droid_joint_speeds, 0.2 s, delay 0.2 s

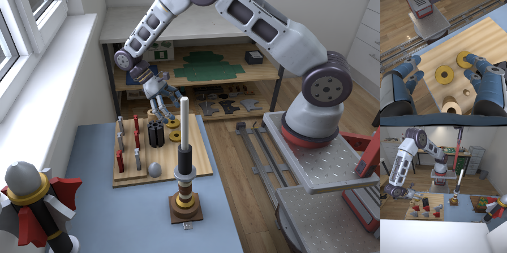R joints 28 53 87 1 83 -88, 712 -218 83, -58 34 -74, 51 86 0, 89, tips 18 -52 147, 18 52 147, -18 52 147, -18 -52 147. Torso joints 365. Base. Camera 790 617 686, -13 -77 -63, -99 16 1

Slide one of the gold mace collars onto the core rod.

[-0.01, 0.13, -0.02, 0.00, -0.11, 0.00, 0.52, 0.000, 0.015, 0.000, 0.000, -0.039, 0.000, 0.000, -0.033, 0.000, 0.000, 0.030, 0.000, 0.000, 0.000, 0.000, 0.00]
